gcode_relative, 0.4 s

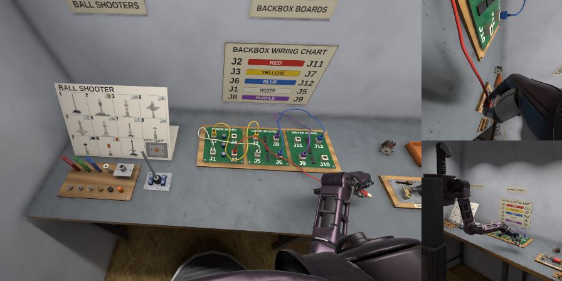R 260 -572 893, -51 -60 -62, 77 -64 -1, 5, tips 12 26 104, 14 50 106, 5 38 53, -8 35 48, -18 35 43. Base. Camera 122 -17 1526, 58 -11 -81, -19 -98 0

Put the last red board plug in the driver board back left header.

G91 G1 X6.2 Y2.8 Z55.8 A2.7 B-8.2 C-5.1 S0.0
M100 (ring) 0.0 0.9 -0.8
